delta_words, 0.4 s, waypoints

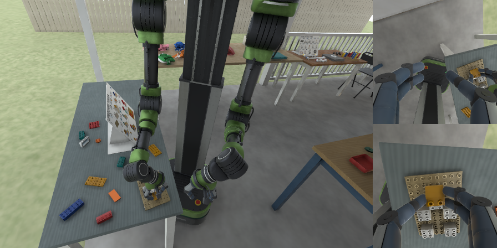R -82 821 435, 0 100 0, -91 0 -42, 25, tips 0 -21 144, 12 22 146, -12 21 147. L 103 658 344, 0 100 0, -100 0 6, 37, tips 0 28 145, 12 -27 147, -12 -27 147. Base. Camera 879, 5 65 76, 100 -8 0

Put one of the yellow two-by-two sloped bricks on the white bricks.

R right 1 down 12 tipnear 2 ccw 1 tipleft 1 close 15t500520492i500485495m500482494 L close 1t500500501i500500500m500500500 B500500500
